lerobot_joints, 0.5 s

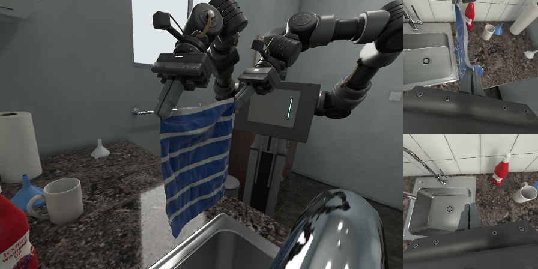R joints 117 -10 -131 23 -63 30 -44, 806 -120 330, 61 -2 -79, -4 -100 0, 2. L joints 130 10 -103 100 -53 1 -29, 574 -50 329, 54 -42 -73, -61 -79 0, 2. Torso joints 742. Camera 1088 99 396, -86 -41 -29, -45 89 7
{"right_j1.pos": 117.4, "right_j2.pos": -10.0, "right_j3.pos": -131.4, "right_j4.pos": 22.9, "right_j5.pos": -62.8, "right_j6.pos": 29.6, "right_j7.pos": -44.0, "right_grip.pos": 2, "left_j1.pos": 130.2, "left_j2.pos": 10.1, "left_j3.pos": -102.5, "left_j4.pos": 100.4, "left_j5.pos": -52.8, "left_j6.pos": 1.2, "left_j7.pos": -28.6, "left_grip.pos": 2, "t1.pos": 742.2}

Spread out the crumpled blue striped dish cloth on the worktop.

{"right_j1.pos": 117.6, "right_j2.pos": -8.8, "right_j3.pos": -127.5, "right_j4.pos": 25.5, "right_j5.pos": -63.9, "right_j6.pos": 25.4, "right_j7.pos": -44.3, "right_grip.pos": 0, "left_j1.pos": 132.2, "left_j2.pos": 2.6, "left_j3.pos": -104.5, "left_j4.pos": 85.8, "left_j5.pos": -61.9, "left_j6.pos": 20.9, "left_j7.pos": -30.2, "left_grip.pos": 0, "t1.pos": 742.2}
